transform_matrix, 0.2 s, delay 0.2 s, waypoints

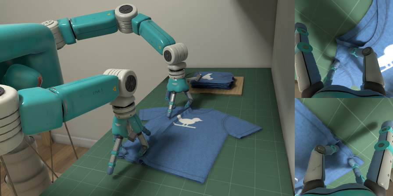R 463 -28 12, 1 1 -100, -97 24 -1, 37, tips 0 -26 122, 96 0 109, 0 25 122, -95 0 109. L 547 289 12, 1 2 -100, 97 -24 0, 34, tips 0 25 122, 95 0 109, 0 -23 121, -95 0 110. Base. Camera 700 -524 393, -30 88 -37, 95 28 -11
right matrix: -0.244 -0.970 0.007 0.463 -0.970 0.244 0.006 -0.028 -0.008 -0.006 -1.000 0.012; gripper: 0.037; thumb: 0.000 -0.026 0.122; index: 0.096 0.000 0.109; middle: 0.000 0.025 0.122; ring: -0.095 0.000 0.109
left matrix: 0.244 0.970 0.006 0.547 0.970 -0.244 0.018 0.289 0.019 0.002 -1.000 0.012; gripper: 0.034; thumb: 0.000 0.025 0.122; index: 0.095 0.000 0.109; middle: 0.000 -0.023 0.121; ring: -0.095 0.000 0.110
base: 0.000 0.000 0.000

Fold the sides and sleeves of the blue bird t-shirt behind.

right matrix: -0.245 -0.970 -0.003 0.463 -0.970 0.245 -0.001 -0.028 0.002 0.003 -1.000 0.008; gripper: 0.000; thumb: 0.000 0.001 0.111; index: 0.087 0.000 0.115; middle: 0.000 -0.008 0.105; ring: -0.087 0.000 0.116
left matrix: 0.244 0.970 0.005 0.547 0.970 -0.244 0.012 0.290 0.013 0.002 -1.000 0.008; gripper: 0.000; thumb: 0.000 -0.001 0.110; index: 0.087 0.000 0.116; middle: 0.000 0.009 0.106; ring: -0.087 0.000 0.117
